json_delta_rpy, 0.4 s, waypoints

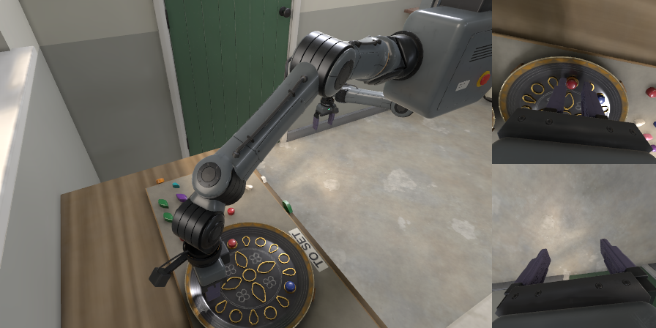R 528 -81 577, 0 0 -100, 0 100 0, 94. L -168 852 825, 0 0 -100, 100 -1 0, 30. Base. Camera -474 922 1410, 68 -36 -64, -47 -88 -1

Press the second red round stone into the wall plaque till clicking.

{"right": {"position": {"x": 0.5, "y": 0.0, "z": 0.2}}, "left": {"position": {"x": 14.3, "y": -0.8, "z": -6.0}, "rotation": {"roll": -0.2, "pitch": 0.0, "yaw": 0.0}}, "base": {"forward": 0.1, "left": 0.0, "turn_left": 0.0}}
